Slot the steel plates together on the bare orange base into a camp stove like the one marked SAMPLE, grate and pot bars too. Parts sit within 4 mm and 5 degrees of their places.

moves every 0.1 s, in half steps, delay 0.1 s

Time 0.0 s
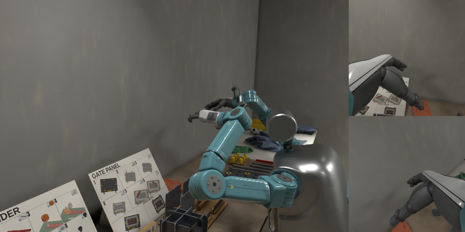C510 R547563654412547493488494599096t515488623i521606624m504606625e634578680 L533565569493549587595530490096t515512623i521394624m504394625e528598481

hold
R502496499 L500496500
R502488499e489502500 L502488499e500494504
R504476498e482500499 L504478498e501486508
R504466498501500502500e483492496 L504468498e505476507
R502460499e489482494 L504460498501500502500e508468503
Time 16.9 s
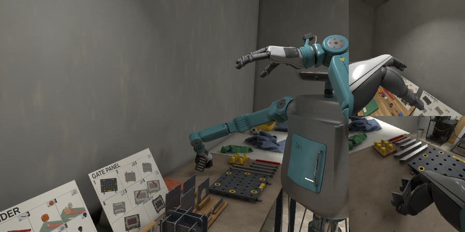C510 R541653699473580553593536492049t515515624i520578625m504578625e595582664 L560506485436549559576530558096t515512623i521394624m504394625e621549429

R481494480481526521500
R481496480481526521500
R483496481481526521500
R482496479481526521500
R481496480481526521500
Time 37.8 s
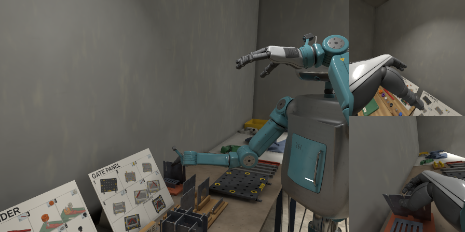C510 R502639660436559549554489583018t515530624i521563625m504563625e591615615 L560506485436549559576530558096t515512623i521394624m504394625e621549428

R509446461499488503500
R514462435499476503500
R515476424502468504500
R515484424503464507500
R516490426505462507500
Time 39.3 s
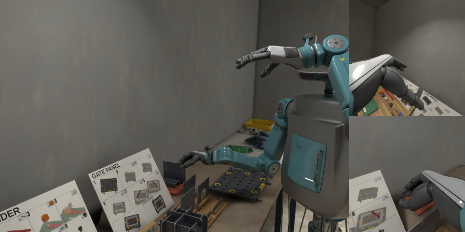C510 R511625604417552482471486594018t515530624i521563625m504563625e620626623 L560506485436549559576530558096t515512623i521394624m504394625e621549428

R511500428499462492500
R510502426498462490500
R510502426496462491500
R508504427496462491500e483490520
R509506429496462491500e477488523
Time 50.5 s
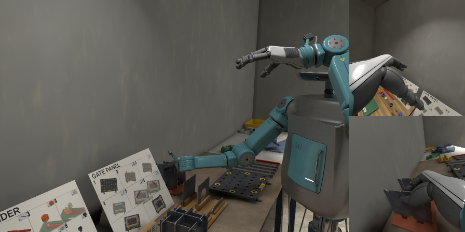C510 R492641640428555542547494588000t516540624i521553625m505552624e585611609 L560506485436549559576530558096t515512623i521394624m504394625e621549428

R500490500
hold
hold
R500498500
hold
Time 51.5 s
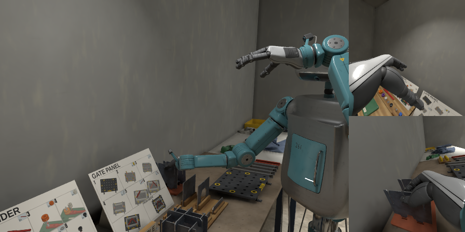C510 R491640640428556541546494589000t516540624i521553625m505552624e585611609 L560506486436549559576530558096t515512623i521394624m504394625e621549429

R499506498t501513495
R500508500500498500500
R499506498
R502504499
hold
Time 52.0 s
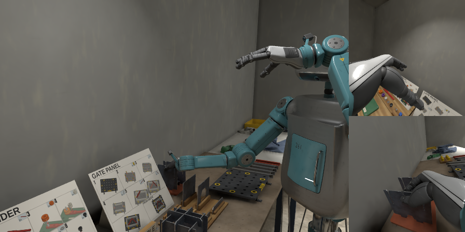C510 R491642640428556540545494589000t515540624i521553625m505552624e585611609 L560506486436549559576530558096t515512623i521394624m504394625e621549429

hold
hold
R499502498
R499506498502500499500
R498506494506500498500
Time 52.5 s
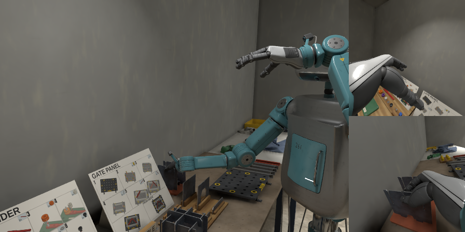C510 R491643640428556540545494589000t515540624i521553625m505552624e585611609 L560506485436549559576530558096t515512623i521394624m504394625e621549429

R497502493507500497500
R496500491509500496500
R496500491509500496500
R497502493
R498500496503500497500
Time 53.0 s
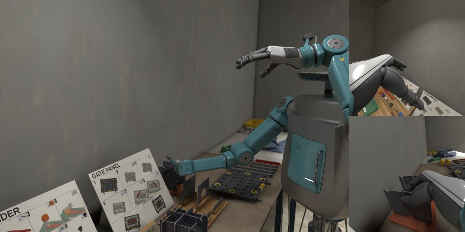C510 R490644638429556544544486589000t515540624i520553625m505552624e582609606 L560506485436549559576530558096t515512623i521394624m504394625e621549429

hold
hold
R500502500t500510497i500494498m500496499
Rt500503499i500498499m500499499
R499500498t500499500i500501500m500501500
R500500500t500499500
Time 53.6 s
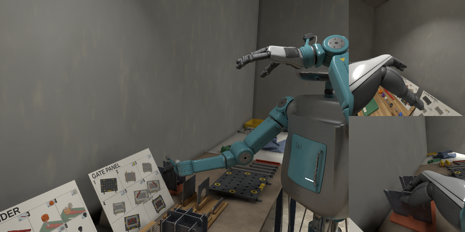C510 R490644638430556544544485588000t515538624i521554625m504553625e581608606 L560506485436549559576530558096t515512623i521394624m504394625e621549429

Rt500499500i500502500m500502500
Rt500498500i500503500m500503500
Rt500494500i500506500m500507500
Rt500494500i500506500m500508500
Ri500505500
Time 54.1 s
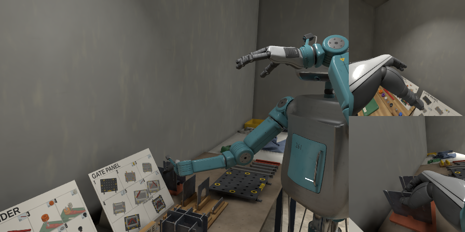C510 R490644638430556544544485588012t515533624i521560625m504560625e581608606 L560506485436549559576530558096t515512623i521394624m504394625e621549429

hold
Rt500499500
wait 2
R500482500
R502460499
R503446497500498500500
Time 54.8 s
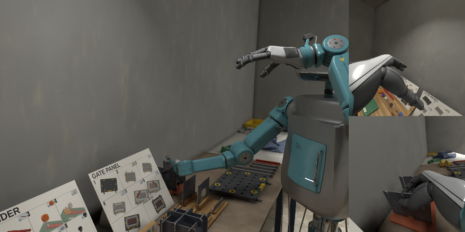C510 R490641638430556544544485589017t515531624i521563625m504563625e582609607 L560506485436549559576530558096t515512623i521394624m504394625e621549428

R506442493500496500500
R514456487498486496500
R523474482497474493500
R526486480495466489500e552534541
R526488480493464488500e549528542
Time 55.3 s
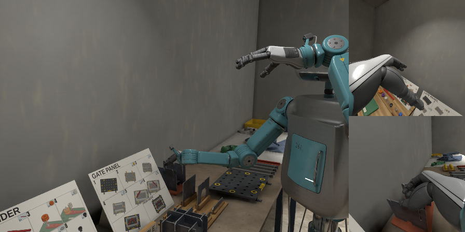C510 R494631634427560533531486594017t515531624i521563625m504563625e591616613 L560506485436549559576530558096t515512623i521394624m504394625e621549428

R524490479493466488500e545522539
R524492479493466488500
R524494479491464489500
R524496481492464491500
R524496479492464491500
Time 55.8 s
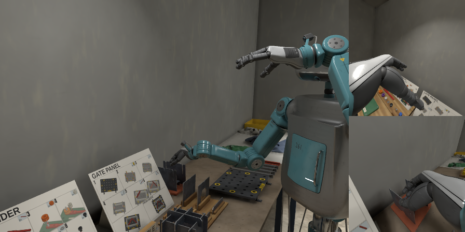C510 R500629627428569505498491600017t515531624i521563625m504563625e602620623 L560506485436549559576530558096t515512623i521394624m504394625e621549428

R524496479492464492500
R525498476491464495500
R525500478492464497500e538498547
R525500478496462500500
R525500476496462502500
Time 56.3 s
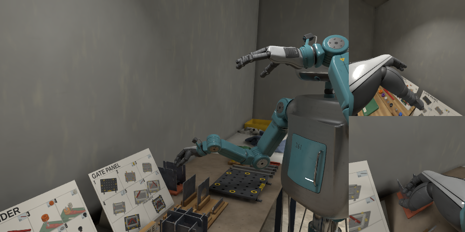C510 R507628620435572477466498594017t515531624i521563625m504563625e612621634 L560506485436549559576530558096t515512623i521394624m504394625e621549428

R526500474497462503500
R525502476500462504500
R525504476500462504500
R525504476500462504500
R523504477500464504500e525472553
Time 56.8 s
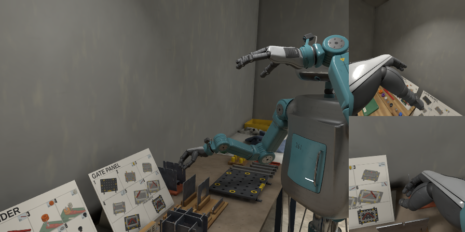C510 R514629613444570455436497577017t515531624i521563625m504563625e622617646 L560506485436549559576530558096t515512623i521394624m504394625e621549428

R522506480501468502500e517470549
R520510481500474500500e511474537
R517510484500480500500
R512512488500486500500
R508514492
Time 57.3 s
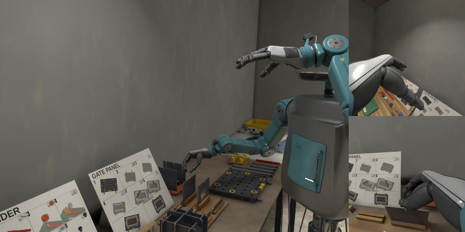C510 R520631608455569443419496559017t515531624i521563625m504563625e625611655 L560506485436549559576530558096t515512623i521394624m504394625e621549429

hold
hold
R500500500
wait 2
R500514500500498500500
R500528500
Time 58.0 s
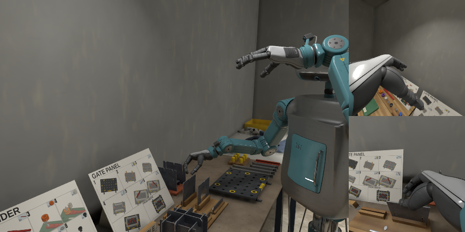C510 R520632607456569443418496557017t515531624i521563625m504563625e626612654 L560506485436549559576530558096t515512623i521394624m504394625e621549429

R500540500
R500540500
R500538500
R500530500t500502500i500499500m500498500
R500522500t500504500i500497500m500496500
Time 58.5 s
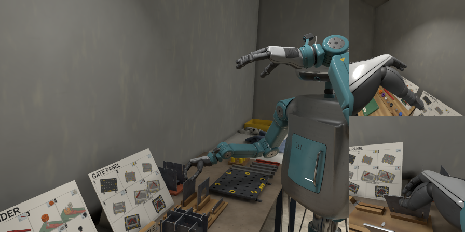C510 R520642607457569442418496557017t515531624i521563625m504563625e628614651 L560506485436549559576530558096t515512623i521394624m504394625e621549429

R500512500
R500506500t500504500i500497500m500496500
Rt500503500i500497500m500496500
Rt500503500i500497500m500496500
Rt500503500i500496500m500496500
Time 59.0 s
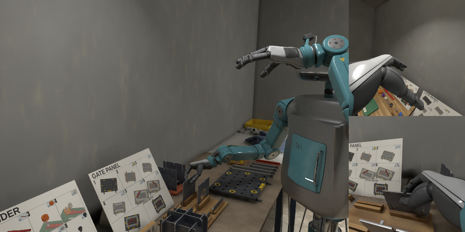C510 R520645607457569442418496557006t515536624i521558625m504557625e628615651 L560506485436549559576530558096t515512623i521394624m504394625e621549429

Rt500504500i500496500m500496500
Ri500496500m500498500
Rt500499500i500496500m500501500
Rt500501499i500498500m500499499
Rt501514495i500494497m500495498
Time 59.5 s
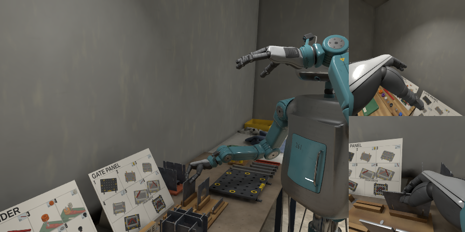C510 R520645607457569442418496557002t515538625i521553625m504555625e628615651 L560506485436549559576530558096t515512623i521394624m504394625e621549429

Rt503527489i499486493m500491496
Rt504534483i499481489m500488494
R500492500t504531484
R500482500i499480490
R500468500m503488494
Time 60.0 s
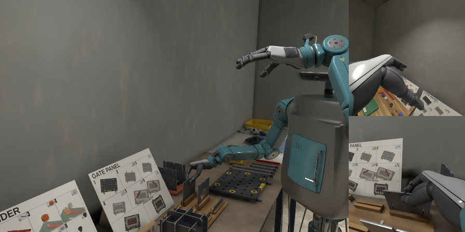C510 R520644607457570442418496557000t514541624i519553624m502554625e628615651 L560506485436549559576530558096t515512623i521394624m504394625e621549428

R500454500
R499442503e487482521
R497434503e482476525
R492424512e476470530
R482414525e469462535
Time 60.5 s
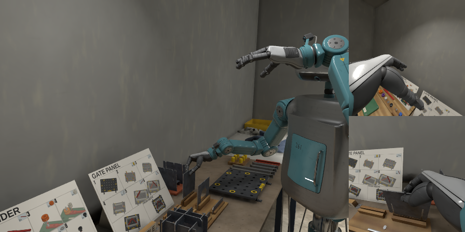C510 R520631607457569442418496557000t515541624i521553625m506554625e624610656 L560506486436549559576530558096t515512623i521394624m504394625e621549428

R472414540e463452542
R462420553e463444542
R454432565e465442539
R447444575t505530484m499487493e469442535
R443458581e471446528
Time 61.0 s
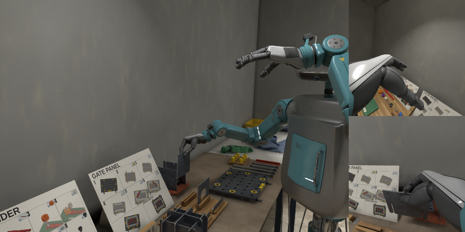C510 R511611620457569442418496556000t515541624i521553625m506554625e615596666 L560506485436549559576530558096t515512623i521394624m504394625e621549428

R440468584e470448522
R441480586e470454515
R440490589e464462507
R441498586e464474498
R446504577e460486489
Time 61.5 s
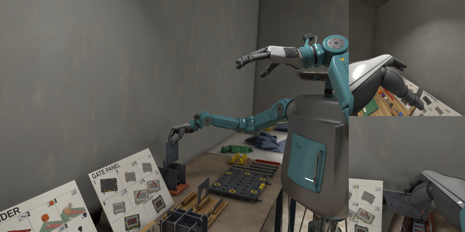C510 R495606643457569442417497556000t515541624i521553625m505554625e606585669 L560506485436549559576530558096t515512623i521394624m504394625e621549428

R456508565e462496483
R465514550e465502480
R476514534
R486514519
R495510509
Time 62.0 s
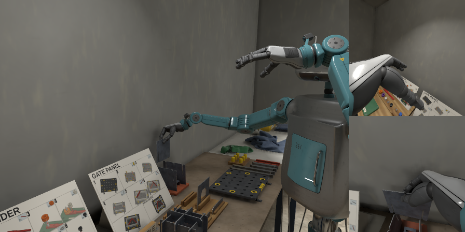C510 R485609657457569442417496556000t515541624i521553625m505554625e598585665 L560506486436549559576530558096t515512623i521394624m504394625e621549428

hold
R500498500500502500500
hold
hold
R502498499
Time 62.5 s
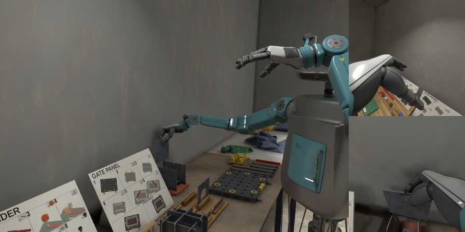C510 R484610657457569442418496557000t515541624i521553625m505554625e598585664 L560506485436549559576530558096t515512623i521394624m504394625e621549428

hold
hold
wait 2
R502500499503498501500
R501502497505498502500
R500504496505498502500
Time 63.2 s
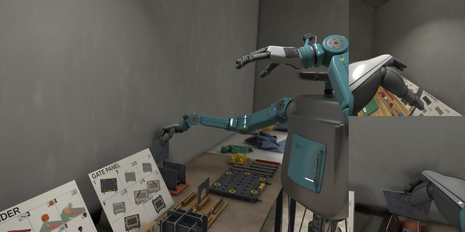C510 R484610657457570443418495556000t515541624i521553625m505554625e598585665 L560506485436549559576530558096t515512623i521394624m504394625e621549428

R500508496505498502500
R501512497
R502516499t505530485m500486492
R503514501
R501508502
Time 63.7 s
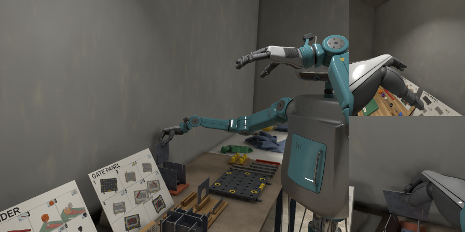C510 R485614656457571444417493555000t515541624i521553625m503553625e598587664 L560506486436549559576530558096t515512623i521394624m504394625e621549428

hold
hold
R502498499
hold
hold
R500504500
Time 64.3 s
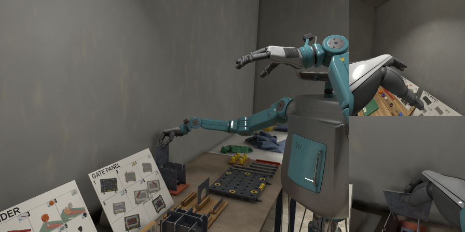C510 R485615656457571444417493555000t515541624i521552625m502553625e598587664 L560506486436549559576530558096t515512623i521394624m504394625e621549428

R499512498
R498522496
R498528496
R498534496
R498534496
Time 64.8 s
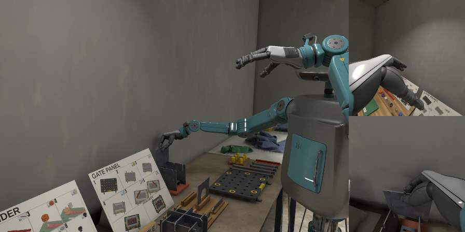C510 R484621656456571444417493555000t515541624i521552625m502553625e598590662 L560506486436549559576530558096t515512623i521394624m504394625e621549428

R501530497
R499524498
R500522500
R502520499
R503518503
